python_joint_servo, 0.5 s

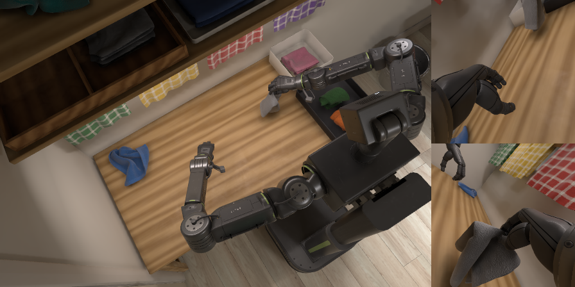R joints 74 48 -104 110 1 -14 74, 510 -37 975, 29 38 -88, 53 70 48, 0, tips 12 37 102, 16 50 106, 2 48 105, -11 43 102, -23 43 92. L joints 105 85 -138 114 -98 19 173, 431 332 931, 6 -4 -100, -82 57 -7, 42, tips 12 -12 104, 18 -67 105, 3 -67 105, -10 -67 102, -23 -69 92. Torso joints 802. Base. Camera -59 452 2288, 36 -11 -93, -52 -85 -10
right.servo_j([1.289, 0.836, -1.812, 1.923, 0.019, -0.245, 1.300])
right.gripper.move(0.000)
right.move_thumb(0.012, 0.037, 0.102)
right.move_index(0.016, 0.050, 0.106)
right.move_middle(0.002, 0.048, 0.105)
right.move_ring(-0.011, 0.043, 0.102)
right.move_little(-0.023, 0.043, 0.092)
left.servo_j([1.840, 1.476, -2.411, 1.993, -1.712, 0.328, 3.023])
left.gripper.move(0.042)
left.move_thumb(0.012, -0.012, 0.104)
left.move_index(0.018, -0.067, 0.105)
left.move_middle(0.003, -0.067, 0.105)
left.move_ring(-0.010, -0.067, 0.102)
left.move_little(-0.023, -0.069, 0.092)
torso.move(0.802)
base.move(0.000, 0.000, 0.000)

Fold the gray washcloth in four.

right.servo_j([1.270, 0.854, -1.750, 1.992, 0.067, -0.528, 1.348])
right.move_thumb(0.017, 0.062, 0.087)
right.move_index(0.017, 0.030, 0.097)
right.move_middle(0.004, 0.039, 0.100)
left.move_index(0.018, -0.067, 0.106)
left.move_ring(-0.010, -0.068, 0.102)
left.move_little(-0.023, -0.069, 0.091)
